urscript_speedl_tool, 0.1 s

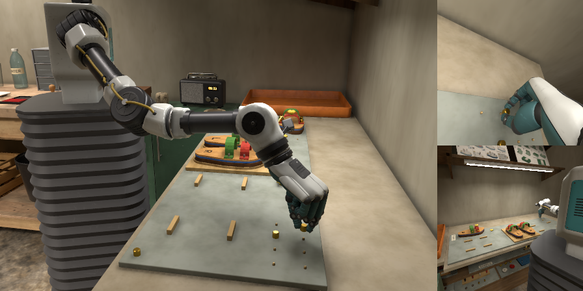R 165 382 623, 0 100 0, 81 0 -58, 1, tips 16 34 124, 17 57 126, 7 45 63, -10 43 56, -22 42 51. Base. Camera 429, 0 33 94, 100 1 0

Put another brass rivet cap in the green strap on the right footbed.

speedl(in_tool([0.029, -0.043, -0.015, 0.01, 0.00, -0.04]), a=5)
rq_move(255)
set_thumb([0.000, 0.000, 0.000])
set_index([0.000, 0.000, 0.000])
set_middle([0.000, 0.000, 0.000])
set_ring([0.000, 0.000, 0.000])
set_little([0.000, 0.000, 0.000])
set_base([0.000, 0.000, 0.00])
